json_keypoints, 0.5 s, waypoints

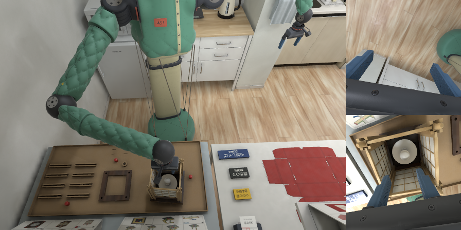R 794 -174 289, 0 0 -100, -30 -95 0, 50. L 149 848 316, 0 0 -100, 0 -100 0, 110. Base. Camera 1086 -186 1146, -56 11 -82, 24 97 -3
{"right": {"points": [793.7, -173.6, 409.0, 804.8, -140.8, 288.9, 783.7, -207.3, 289.1]}, "left": {"points": [149.8, 848.0, 436.2, 149.5, 782.7, 316.4, 149.5, 912.7, 316.0]}, "base": [0.0, 0.0, 0.000]}

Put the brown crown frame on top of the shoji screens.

{"right": {"points": [739.3, -353.4, 394.3, 749.5, -320.1, 274.3, 730.7, -387.3, 274.4]}, "left": {"points": [149.3, 847.6, 436.5, 149.0, 782.4, 316.6, 149.1, 912.4, 316.4]}, "base": [0.0, 0.0, 0.001]}
